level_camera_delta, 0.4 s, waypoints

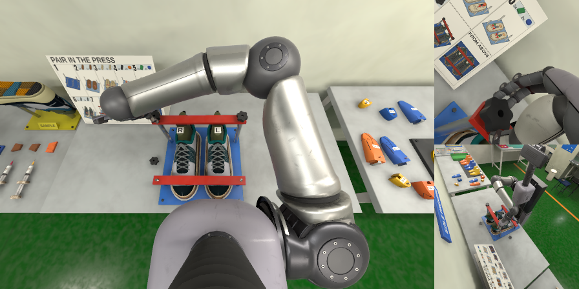R -217 416 295, 0 100 0, -5 0 100, 29, tips 3 18 104, 23 59 106, 5 61 105, -9 36 47. Base. Head 0 66. Camera 1442, 0 91 41, 100 0 0

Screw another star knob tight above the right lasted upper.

R499499500500500500532t508483501i498517500m500517501r500499505 B500500500 E500500
